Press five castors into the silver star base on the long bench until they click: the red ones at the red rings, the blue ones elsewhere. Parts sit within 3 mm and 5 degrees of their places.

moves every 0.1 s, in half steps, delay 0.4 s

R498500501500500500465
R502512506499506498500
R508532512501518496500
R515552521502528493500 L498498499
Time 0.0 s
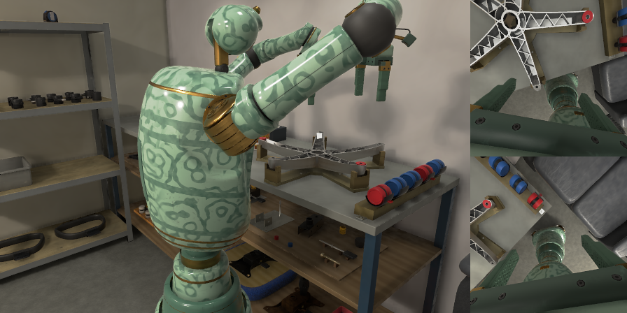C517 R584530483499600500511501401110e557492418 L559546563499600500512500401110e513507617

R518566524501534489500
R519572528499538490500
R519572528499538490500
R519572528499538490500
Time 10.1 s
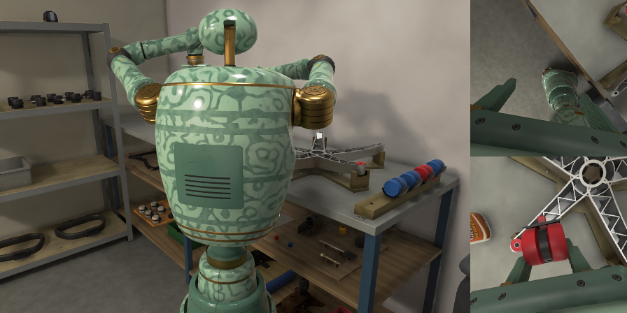C517 R536578626524596512547499412052e572516567 L459546603500600499596500471110e392507582

R483476547502462499500
R480490544504464499500
R480504537504464499500
R485524526502464499500
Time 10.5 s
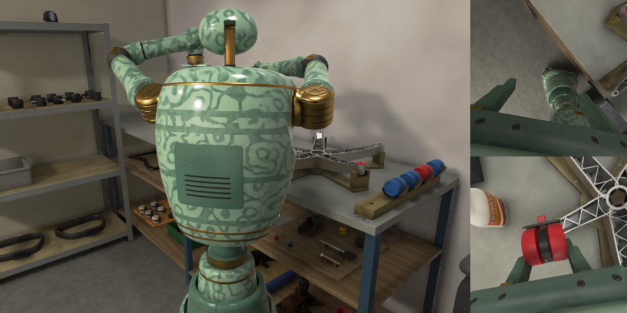C517 R535573636520596518570499428052e566516568 L459546603500600499596500471110e392507582

R491542511502464499500
R497548503502470499500
R500540500502476499500
R499522498
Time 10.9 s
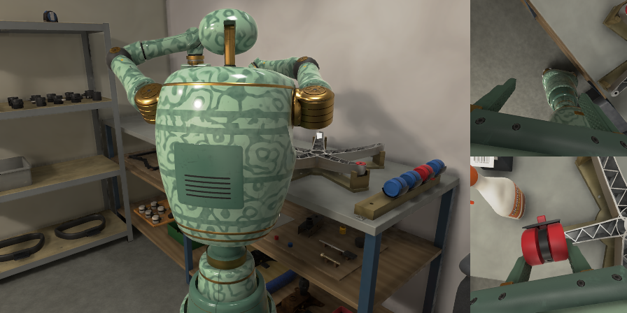C517 R531571646514596525586500449052e559518570 L459546603500600499596500471110e392507582

R497508497500496500500
R499498498
hold
R501500498
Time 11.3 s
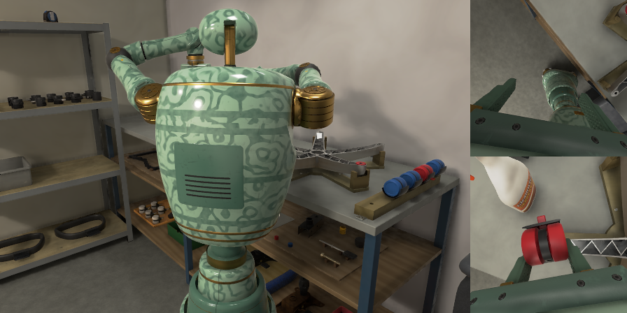C517 R530580648509596528595500469052e562523571 L459546603500600499596500471110e392507582

R498512494
R495524491
R496524493
R499518496
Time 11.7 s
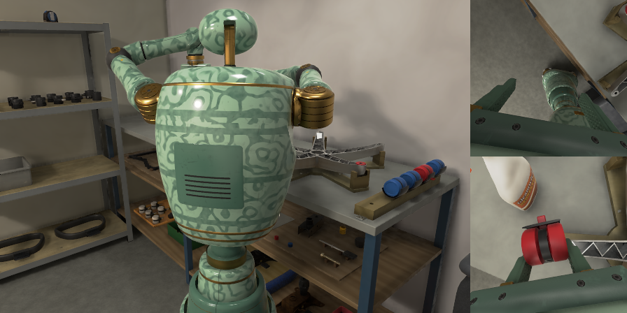C517 R530581648509596528596500471052e562524571 L459546603500600499596500471110e392507582

R499514498
R499514498
hold
R499502498
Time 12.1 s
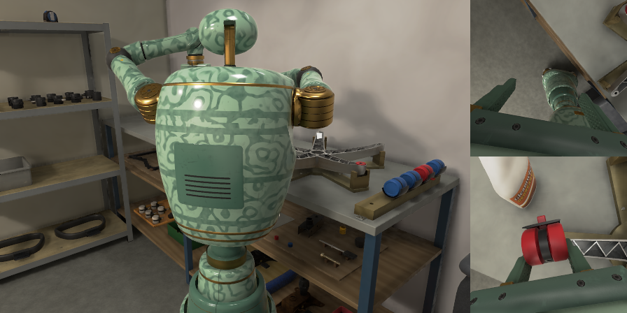C517 R529586647509596528596500471052e563526571 L459546603500600499596500471110e392507582

hold
hold
R500512500
R500526500
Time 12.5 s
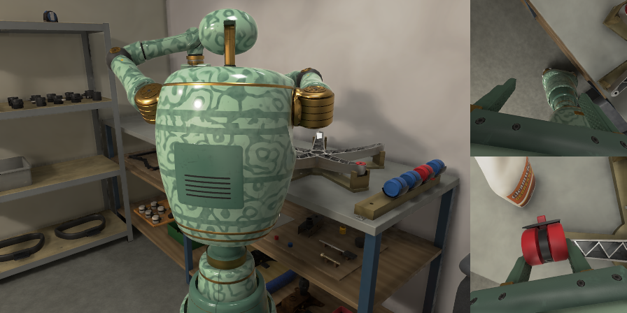C517 R529589646509596528596500471052e563527571 L459546603500600499596500471110e392507582

R500530500
R500524500
R501522502
R501528502
R501530502
hold
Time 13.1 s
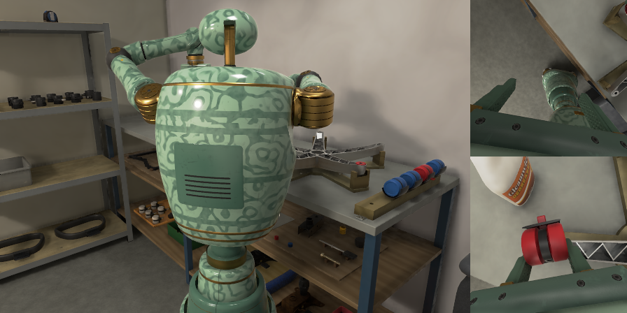C517 R529593647509596528596500471052e563530572 L459546603500600499596500471110e392507582

hold
R500516500
R500506500
R499498498
R499494498
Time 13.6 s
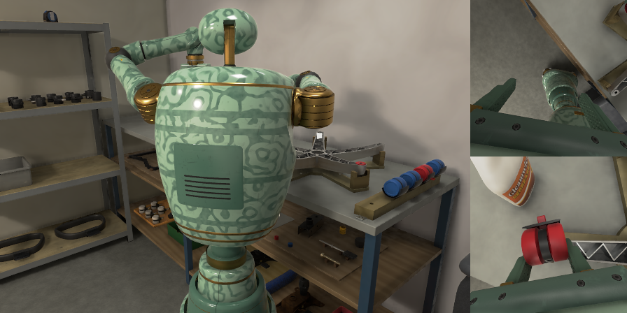C517 R529593647509595529596500471052e563530572 L459546602500600499596500471110e392507582

R499492498
hold
hold
hold
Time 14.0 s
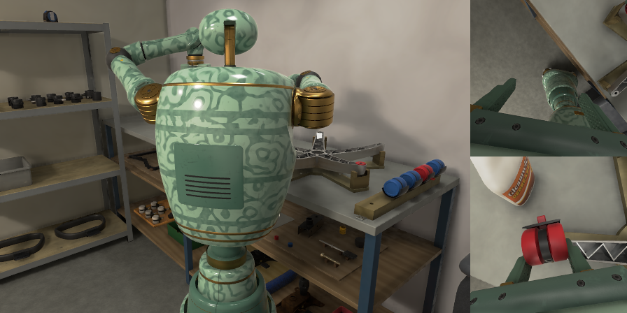C517 R529593647509596528596500471052e563530572 L459546603500600499596500471110e392507582

R499492498
R499488498
hold
hold
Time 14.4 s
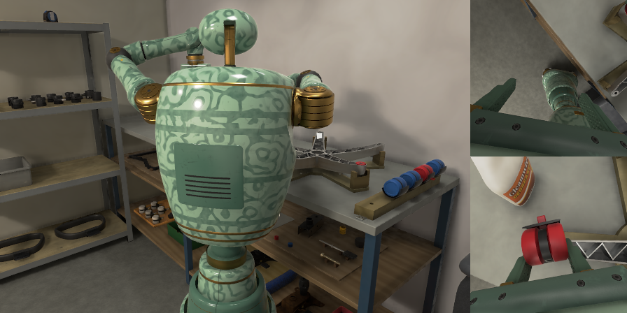C517 R529592647509596528596500471052e563529571 L459546603500600499596500471110e392507582

hold
R500506500
R500512500
R500518500
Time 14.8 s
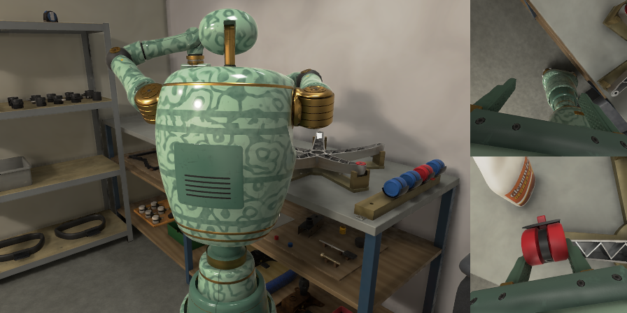C517 R529590646509596528596500471052e563528571 L459546603500600499596500471110e392507582

R501522502
R501526502
R501532502
R501534504
hold
